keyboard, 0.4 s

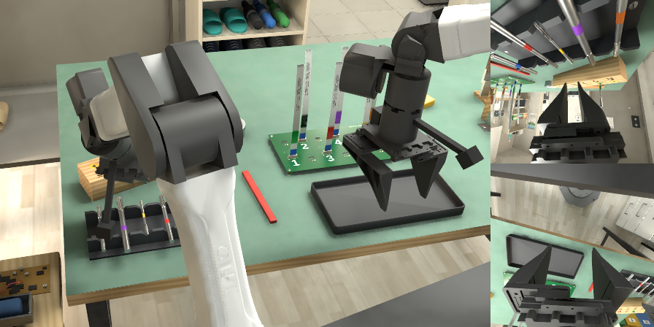R 272 586 704, 1 100 -4, -89 -1 -45, 75. L -153 647 798, 14 69 71, -99 10 9, 20. Camera 721, 3 60 80, 100 -5 0

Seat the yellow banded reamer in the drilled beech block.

L> d22 f20 s48 k11 q16 j4
